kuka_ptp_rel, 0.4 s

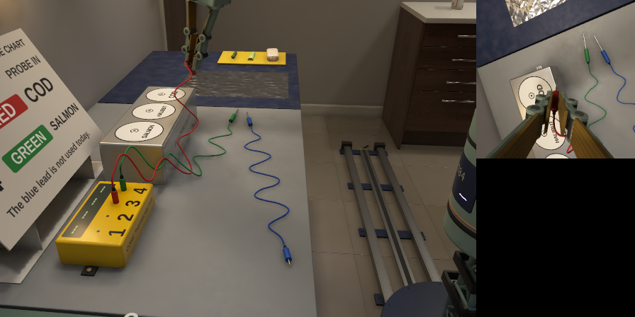R joints 12 33 103 -4 31 -72, 838 -179 212, 22 -8 -97, -87 43 -23, 12. Torso joints 155. Base. Camera 607 932 526, 9 -87 -48, -100 -10 -1

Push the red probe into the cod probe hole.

PTP_REL {A1 5.86, A2 -0.54, A3 -2.08, A4 27.12, A5 2.92, A6 -18.76}
GRIP(0.0)
